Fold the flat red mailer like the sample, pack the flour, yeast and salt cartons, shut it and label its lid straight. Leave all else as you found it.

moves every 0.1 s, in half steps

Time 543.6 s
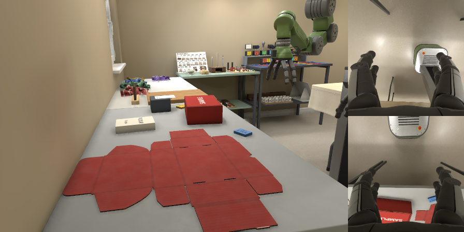C516 R626543529500600500518500402126t518426647i518574647m482574647r482426647e683508573 L649564427500600500482500598126t518574647i518426647m482426647r482574647e704520478

R501498503 L502498501
hold
hold
R502500501
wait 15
B502502500
B506506499
B512512499
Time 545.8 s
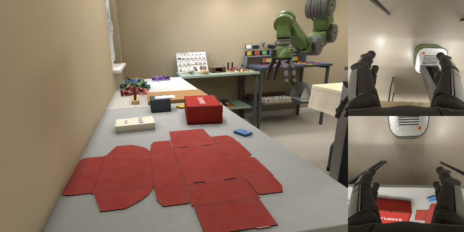C516 R625543528500600500518500402126t518426647i518574647m482574647r482426647e682508572 L648563426499600500482500598126t518574647i518426647m482426647r482574647e703520476

L499502497 B518518498
B524524497
B530529497
B535534497
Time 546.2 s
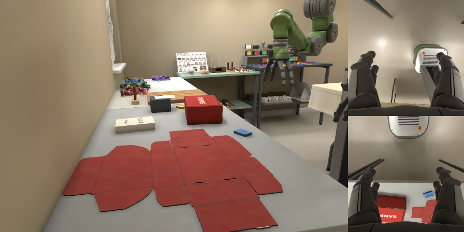C516 R616543516500600500517500401126t518426647i518574647m482574647r482426647e675508561 L638563414500600500483500598126t518574647i518426647m482426647r482574647e695520466

B539539496
B543543495
B546546495
B549548495
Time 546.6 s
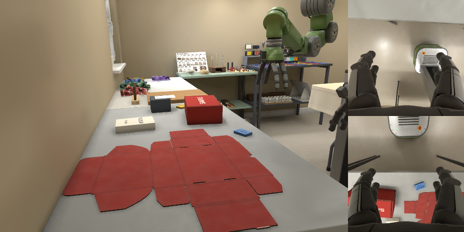C516 R601543496500600500516500401126t518426647i518574647m482574647r482426647e661508541 L621563394500600500484500599126t518574647i518426647m482426647r482574647e680520446

B551550494
B552550494
B552551494
B551551495
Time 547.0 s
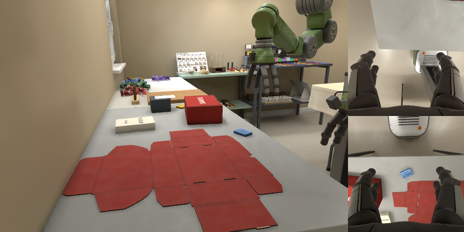C516 R582543473500600500514500401126t518426647i518574647m482574647r482426647e643508518 L601564371500600500486499599126t518574647i518426647m482426647r482574647e661520422

B550550495
B548548495
B546545495
B543542495
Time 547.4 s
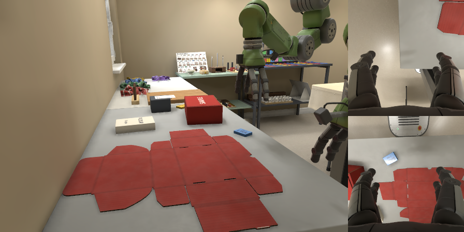C516 R565543451500600500513500401126t518426647i518574647m482574647r482426647e626508495 L582564349500600501487499599126t518574647i518426647m482426647r482574647e643520399

B539538496
B533533496
B529529497
B523523497
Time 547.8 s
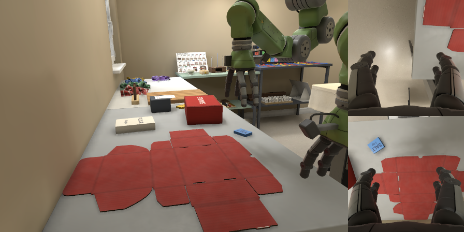C516 R553543437500600500512500401126t518426647i518574647m482574647r482426647e614508480 L569564335500600501488499599126t518574647i518426647m482426647r482574647e629520383

B518517498
B511511499
B506506500
hold
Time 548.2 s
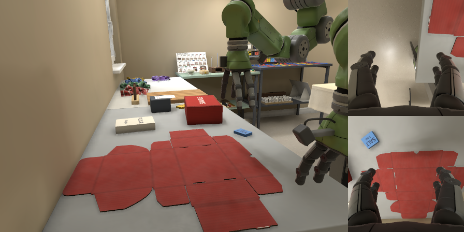C516 R550543433500600500511500401126t518426647i518574647m482574647r482426647e610508474 L565564330500600501488499599126t518574647i518426647m482426647r482574647e625520377

hold
hold
hold
hold
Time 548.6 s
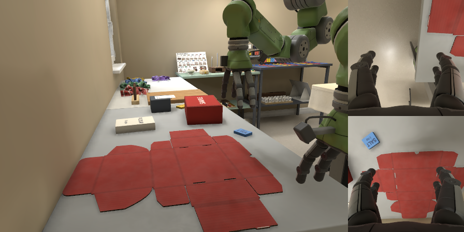C516 R550543433500600500511500401126t518426647i518574647m482574647r482426647e609508474 L566564331500600500488500599126t518574647i518426647m482426647r482574647e624520377

hold
hold
hold
hold
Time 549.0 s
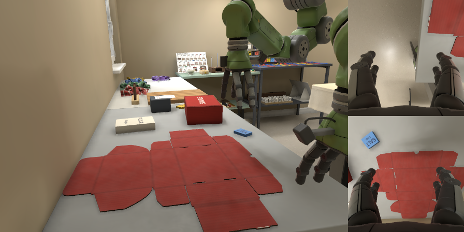C516 R550543433500600500511500401126t518426647i518574647m482574647r482426647e609508474 L566564331500600500488499599126t518574647i518426647m482426647r482574647e624520377

R461504490t500504500i500496500m500496500r500504500 L484498516500522500500t500495500i500505500m500505500r500495500
R421508477500498500500t500510500i500490500m500490500r500510500 L467498531500548500500t500490500i500510500m500510500r500490500
R404514472500496500500t500512500i500489500m500489500r500512500 L460500548500574500500t500488500i500512500m500512500r500488500
R412518478500494500500t500510500i500489500m500489500r500511500e435494467 L460500559500594500500t500490500i500511500m500511500r500489500
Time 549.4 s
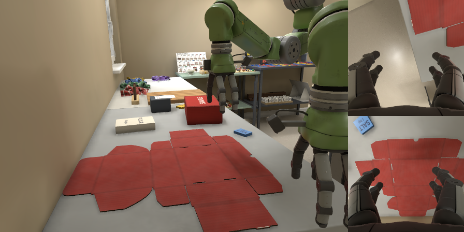C516 R535546429501600501513501401110t518437647i518563647m482563647r482437647e598508467 L559564338500600500528500596110t518563647i518437647m482437647r482563647e623520377

R442520490499492502500t500503500i500498500m500498500r500501500e463490484 L467498569500606500500t500493500i500511500m500511500r500489500
R472520502497492503500t500506502i500486502m500486502r500513502 L473496573502608501500t500495500i500511500m500511500r500489500e499502510
R494522511497492503500t500497500i500498500m500498500r500502500 L478494575502606501500t500495500i500511500m500511500r500489500e501494511
R502522513499494502500t500501499r500502499 L481496574502606501500t500494499i500511499m500511499r500489499e499496510
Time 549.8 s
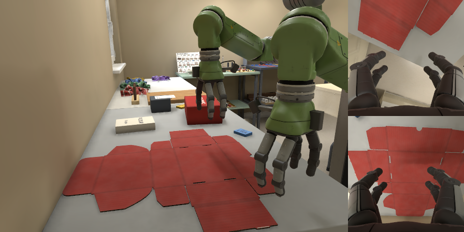C516 R529550429501600500519500402099t518440648i518555648m482555648r482445648e593508466 L553563353500600500588500548089t518555647i518450647m482450647r482550647e622521380

R510526516500494500500t500499499i500502499m500502499r500498499 L481500574502608501500t500493500i500511495m500511495r500489495e499500510
R510524516499492502500t500511500i500485500m500485500r500515500 L479498571502608501500t500492500i500512490m500512490r500488490e497498510
R493526508499492502500t500502499i500501499m500501499r500499499e510510507 L481498572502606501500t500491499i500513485m500513485r500487485e497500510
R470526501500492500500t500500499 L485498573500606500500t500491495i500510488m500510488r500490488e497500510
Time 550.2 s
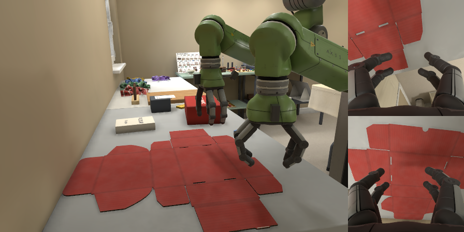C516 R528556431500600500524500403090t518445647i518551647m482551647r482449647e595511467 L549563368500600500596500472062t518545646i518466635m482466635r482534635e622521382

R459524497500492500500r500491499e478496491 L492498573500606500500t500491492i500504493m500504493r500496493e499502508
R458524495500492500500t500498500 L500498573502608501500t500491489i500502498m500502498r500498498e505498510
R459526495500492500500e480496491 L510498575502608501500t500489489e512498508
R461528496499492502500e485496495 L519498573500606500500t500491498i500508498m500508498r500492498e517498507
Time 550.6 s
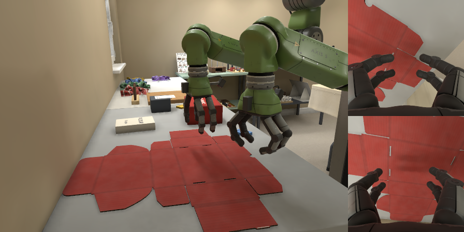C516 R519562430501600500530500405100t518442646i518558646m482558646r482442647e588510465 L550563384500600500549500413046t518532634i518470631m482470631r482530631e624521384

R464532495499492502500 L524498575500606500500t500503504i500501500m500501500r500499500e519498506
R467534492e480500491 L528498576503608499500t500502500e520500504
R473538492e487498494 L531500575503608499500t500499494e518500504
R480542491e490496497 L529504574500608500500t500495496i500505498m500505498r500495498e514504502
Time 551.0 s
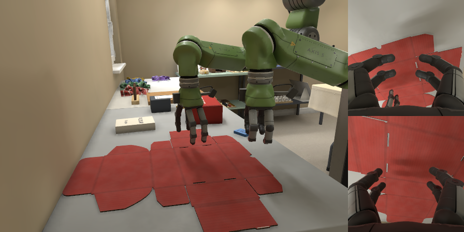C516 R512570429500600500533500405100t518442646i518558646m482558646r482442647e582509463 L555563399500600500472500404044t518531633i518471631m482471631r482529631e628521385

R486542491 L519512571500606500500t500501498i500499500m500499500r500501500
R492540491 L505520571501606498500t500500499i500502499m500502499r500498499
R495536494 L500528567501608498500t500500498i500496501m500496501r500504501
R497532497 L501534561502604501500
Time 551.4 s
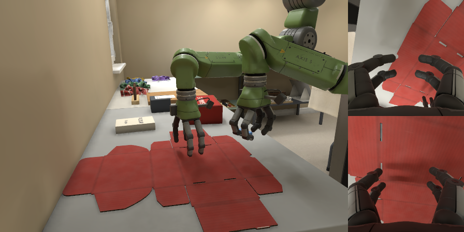C516 R510578427500600500533500405100t518442646i518558646m482558646r482442647e579510461 L557568414500600500413500451043t518531631i518472630m482472630r482528630e626525386

R500526500 L504536554502584501500t500499499
R503524499 L506536546501562503500
R503522499 L506530527498534512500
R500522500 L508528509497512524500
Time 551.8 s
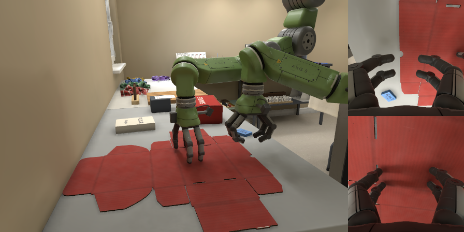C516 R510584427500600500533500405100t518442646i518558646m482558646r482442647e579512461 L557575422494600499401494488044t518530630i518470630m482470630r482530630e626531387

R502520501 L508528501497500530500
R504518501 L506526500495498534500
R504526501 L503522499495500530500
R503532503i500500501 L501518498497500522500
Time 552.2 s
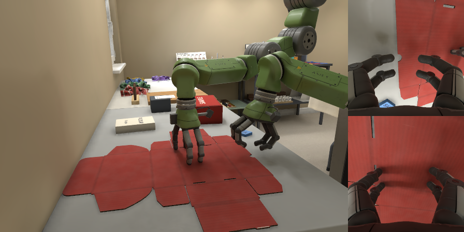C516 R509584427499600499533500405100t518441646i518557646m482557646r482441646e578513461 L558580421473596496405472488044t518530630i518470630m482470630r482530630e636536382

R503532503r500502501 L498510499500500513500
Ri500501501
Rm500501501
Rt500501501
Ri500501502r500503502 L496502499
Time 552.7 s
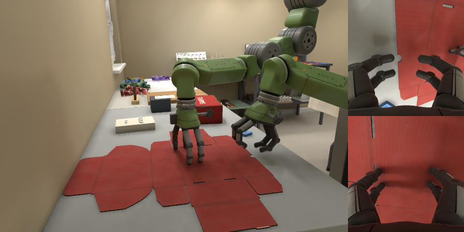C516 R509584427499600499533499405100t519441646i518558646m482557647r482441646e578513461 L558581422469595496406469488044t518530630i518470630m482470630r482530630e638537380

Rt500502501
R503536503 L492514498
R503542503m500502500 L487536496499500497500
R503544503i500502501r500504501 L483542495
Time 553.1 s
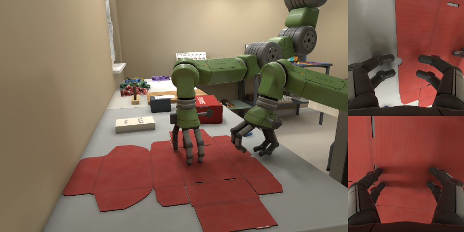C516 R509584427499600499533499406100t519441647i518558647m482557647r482441646e578513460 L557585421470595496406469488044t518530630i518470630m482470630r482530630e638537380

L476524497
L470508495
Rr500504502 L464504495m500500501
Rm500502500 L466504494i500501501
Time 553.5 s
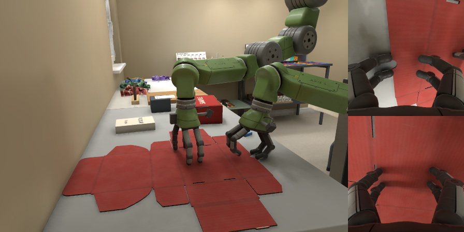C516 R509584427499600499533500406101t519442647i518558647m482558647r482441647e577513460 L554586421471595496405470488049t518530630i518465630m482465630r482530630e635538382

L472506495i500505501
Rt499502500 L478504497i500508500m500508501
Rm500499499r500505501 L482496496i500510500m500510500
L482486498i500512499m500512500
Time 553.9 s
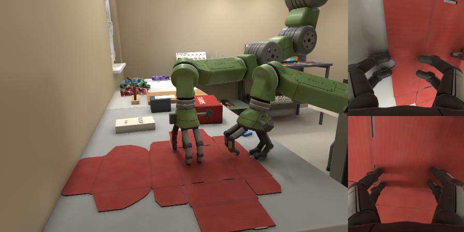C516 R509584426498600499533500405101t518442647i518558646m482558647r482441647e577513460 L552586420471596496405471488051t518530630i518462632m482462632r482530630e634538383

Rt500502500m500499500 L480476498i500514498m500514499
R511544504r500506501 L475464498500500500500i500515497m500515498
L467456498501498496500i500517496m500517497
Rr500506502 L461458496502498492500i500519495m500519496
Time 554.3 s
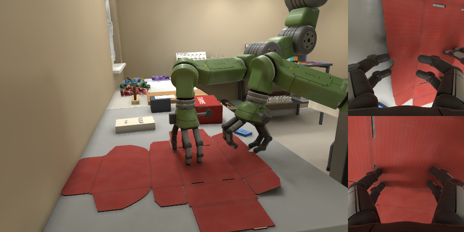C516 R509584426498600499533499405101t518442646i518559646m482558647r482441646e577513460 L551579420474597496404474488053t518530630i518461633m482461633r482530630e631536385

Rt500502501 L453464496504498489500i500521494m500521495
L476484490502498488500i500522493m500523494
L520514483501498490500i500524493m500524493
L548548461501498492500i500520494m500520494
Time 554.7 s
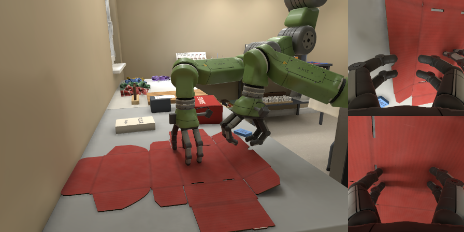C516 R509584426499600499533500405101t518442647i518559646m482558647r482441647e577513460 L553577418483599498402483488034t518530630i518480627m482479628r482530630e627534387

R511544504501498496500i500500501r500507502 L548564434501500492500i500503500m500505499
L533554437500500494500i500490503m500491503
L513530466i500487504m500487504
Li500490503m500489503
